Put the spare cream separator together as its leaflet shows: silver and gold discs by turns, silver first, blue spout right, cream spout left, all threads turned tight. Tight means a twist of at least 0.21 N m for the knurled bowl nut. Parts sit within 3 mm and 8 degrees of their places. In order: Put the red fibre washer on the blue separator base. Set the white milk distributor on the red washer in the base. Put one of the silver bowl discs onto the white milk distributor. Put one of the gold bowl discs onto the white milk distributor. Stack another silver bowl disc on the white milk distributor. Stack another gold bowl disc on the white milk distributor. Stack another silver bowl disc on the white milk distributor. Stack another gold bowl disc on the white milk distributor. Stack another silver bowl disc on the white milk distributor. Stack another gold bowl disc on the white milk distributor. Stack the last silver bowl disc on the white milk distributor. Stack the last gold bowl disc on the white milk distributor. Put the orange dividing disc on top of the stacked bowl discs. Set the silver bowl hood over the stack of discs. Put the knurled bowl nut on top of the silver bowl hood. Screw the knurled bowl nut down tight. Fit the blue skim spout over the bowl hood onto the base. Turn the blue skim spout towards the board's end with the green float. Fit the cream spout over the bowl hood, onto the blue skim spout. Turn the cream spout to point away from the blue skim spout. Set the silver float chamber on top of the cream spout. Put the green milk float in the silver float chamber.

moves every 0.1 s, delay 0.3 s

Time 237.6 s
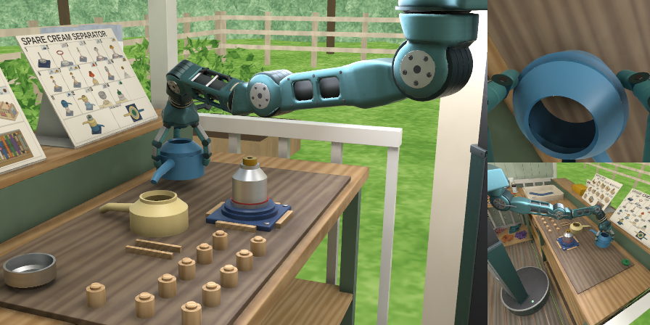C515 R461599638495598519521520404121t500430653i560534653m442533653e517548567

R500477500e500477500
R500478500e500478500
R501479499e500479500
R500478500e500478500
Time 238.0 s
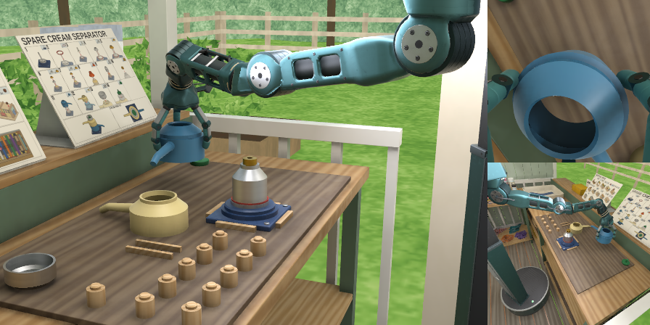C515 R461588638496598519521519404121t500430653i560534653m442533653e517538567

R500479500e500479500
R500479500e500479500
R500479499e500480500
R500479499e500479500
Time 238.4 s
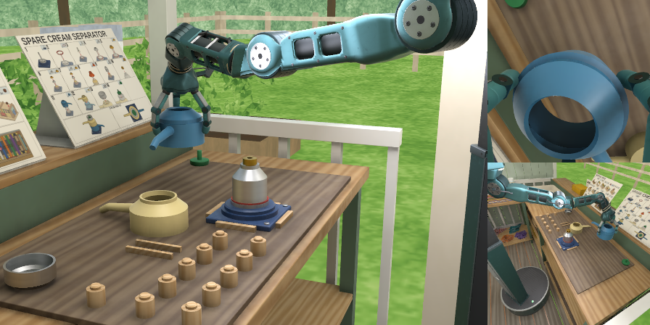C515 R461578638495598519521519404121t500430653i560534653m442533653e517529567

R501481499e500479500
R501486500e500481500
R501493500
hold
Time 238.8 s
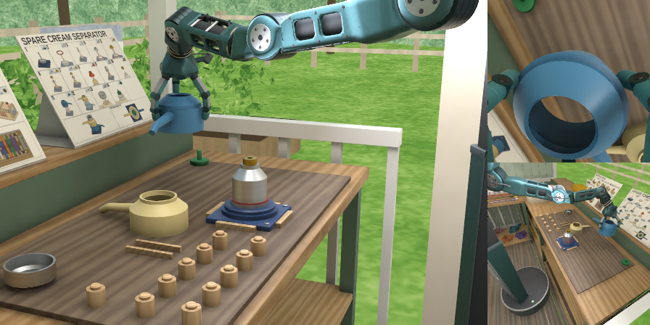C515 R461570638495598519521520404121t500430653i560534653m442533653e517520567

hold
R499498500t500507500i491493501
Ri491493501
Ri491493501
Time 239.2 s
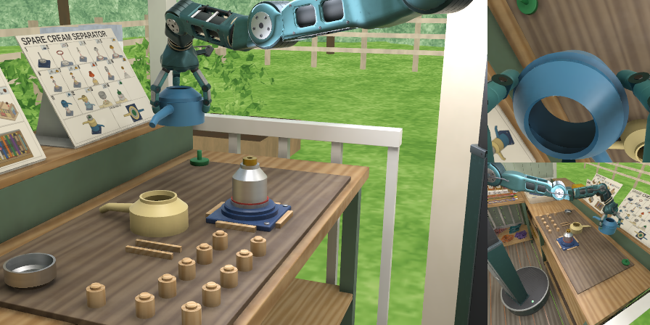C515 R461566638495598519521519404121t500430653i560534653m442533653e517515567

R503499496i491493501
R508500489500498500500i491493501
R512502484500497500500i491493501
R514501481500497500500i491493501
